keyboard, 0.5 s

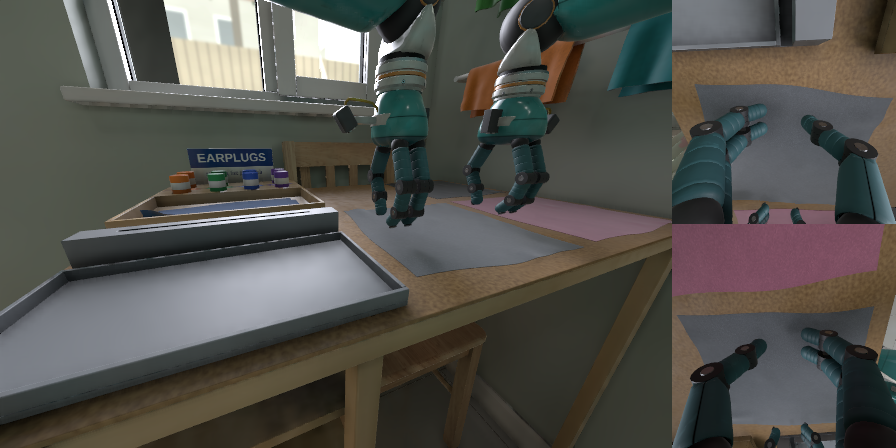R 259 82 365, 0 100 0, 27 0 -96, 38, tips 0 -28 146, 12 27 147, -12 27 147. L 78 85 310, 0 100 -1, -28 1 96, 37, tips 0 28 145, 12 -27 146, -12 -26 146. Base. Head -19 19. Camera 123, 0 32 95, 100 0 0

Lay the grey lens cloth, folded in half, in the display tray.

R> f17 w2 k1 e1 L> a3 f14 w3 k1 e1
